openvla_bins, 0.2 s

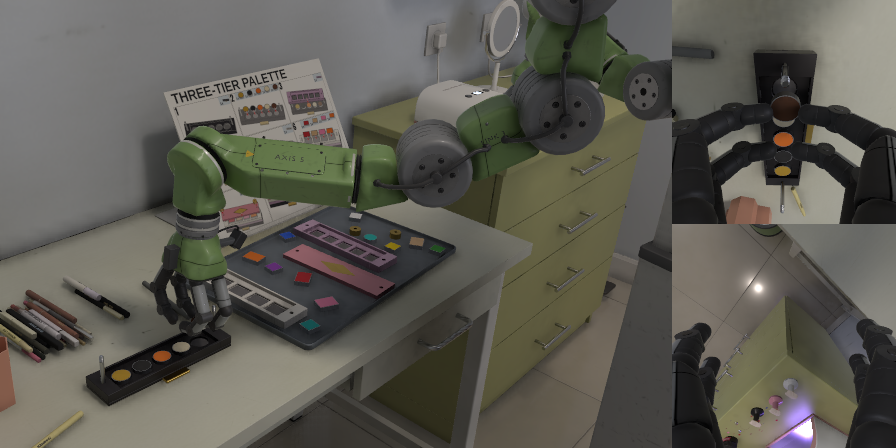R 391 -189 1603, -7 90 44, -100 -5 -4, 126, tips 18 -74 147, 18 74 147, -18 74 147, -18 -74 147. L -215 148 1137, -15 92 35, 72 35 -60, 19, tips 18 19 131, 18 -17 131, -18 -14 129, -18 14 129. Base. Camera 695, 6 -90 -44

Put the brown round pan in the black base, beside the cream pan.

128 128 128 128 128 128 255 128 128 128 128 128 128 128 128 128 128 128 128 127 135 131 128 128 128 10 128 128 128 128 128 128 128 128 128 128 128 128 128 128 128
